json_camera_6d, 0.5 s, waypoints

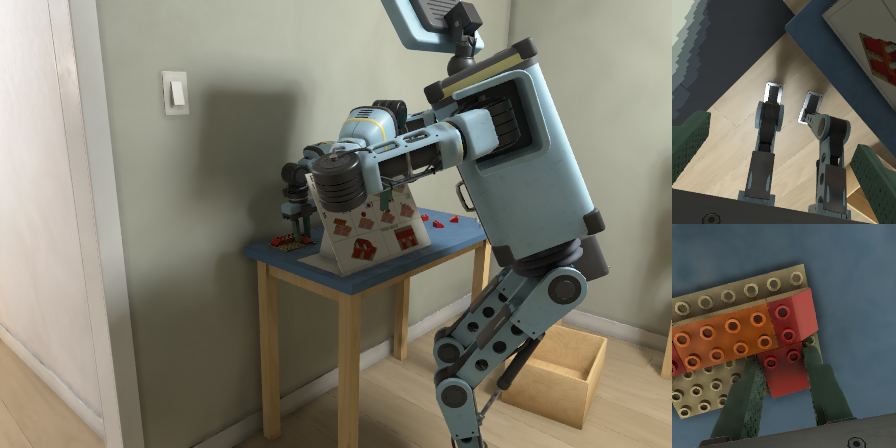R -109 39 1643, 9 94 34, 71 -30 64, 31. L 125 -60 1249, 0 97 26, 17 -25 95, 110. Base. Camera 492, 1 -97 -26
{"right": {"position": [-0.109, 0.039, 1.643], "rotation": [-0.704, -0.186, 0.686, 0.705, -0.300, 0.643], "gripper": 0.031}, "left": {"position": [0.125, -0.060, 1.249], "rotation": [-0.985, -0.048, 0.166, 0.173, -0.255, 0.951], "gripper": 0.110}, "base": [0.000, 0.000, 0.000]}

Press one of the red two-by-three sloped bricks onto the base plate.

{"right": {"position": [-0.109, 0.039, 1.643], "rotation": [-0.707, -0.185, 0.683, 0.702, -0.299, 0.646], "gripper": 0.046}, "left": {"position": [0.125, -0.061, 1.250], "rotation": [-0.985, -0.050, 0.165, 0.172, -0.254, 0.952], "gripper": 0.110}, "base": [0.000, -0.001, 0.000]}
